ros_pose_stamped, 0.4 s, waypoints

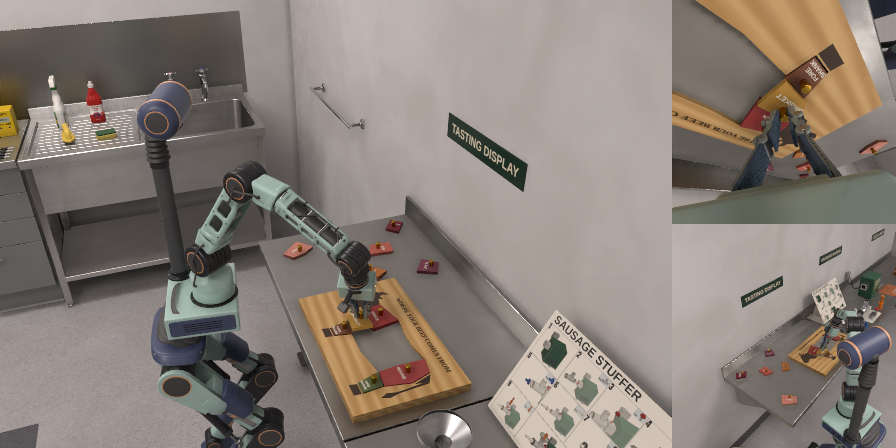R 446 -265 78, 15 38 -91, -92 38 0, 15. Base. Camera 155 -1556 1142, 15 85 -50, 98 -19 -2
pose: {position: {x: 0.4463, y: -0.2647, z: 0.0780}, orientation: {x: -0.543, y: 0.814, z: 0.117, w: 0.171}}
gripper: {position: 0.0147}
base: {forward: 0.0000, left: 0.0000, turn_left: 0.000}

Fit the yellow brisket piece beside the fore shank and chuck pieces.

pose: {position: {x: 0.4474, y: -0.2642, z: 0.0755}, orientation: {x: -0.543, y: 0.814, z: 0.117, w: 0.171}}
gripper: {position: 0.0072}
base: {forward: 0.0005, left: -0.0001, turn_left: 0.000}
